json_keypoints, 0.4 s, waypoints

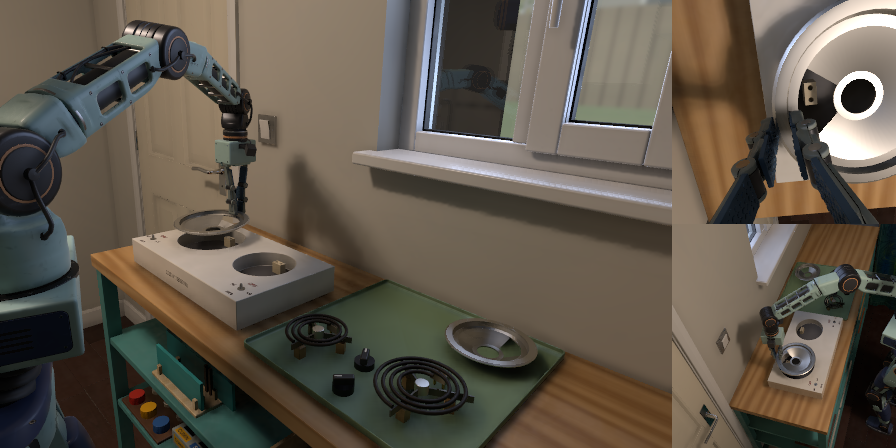R 488 474 141, 0 0 -100, -91 -42 0, 15. Base. Camera 118 -687 470, 49 82 -30, 87 -50 4
{"arm": {"points": [488.1, 474.2, 261.1, 503.8, 481.4, 141.1, 471.7, 466.5, 141.2]}, "base": [0.0, 0.0, 0.000]}

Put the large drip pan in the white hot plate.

{"arm": {"points": [486.9, 472.8, 257.6, 495.7, 476.6, 137.6, 477.6, 468.1, 137.6]}}
